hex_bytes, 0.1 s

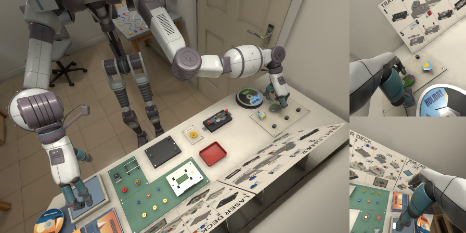R -339 557 198, 0 100 0, 22 0 -98, 119, tips 21 -14 152, 30 130 154, 6 130 155. L 446 808 663, 0 100 -2, -43 2 90, 29, tips 24 -24 133, 24 -92 135, 8 -55 93. Base. Camera 849, -8 79 60, 99 11 0

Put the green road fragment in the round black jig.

8008008008008008000008008008008008008008008008007FE7ED807800800800C2680080080080780E800800800800800800800
